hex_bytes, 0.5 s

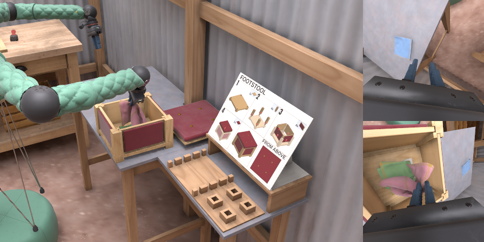R -222 904 1607, -26 85 46, -38 -53 76, 8. L -504 933 2336, 21 90 -37, -58 42 69, 30. Base. Camera 1103, 0 53 85, 100 -1 0

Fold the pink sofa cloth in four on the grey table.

7F486788F5DB81E803F43800800800800800800BA3800800800
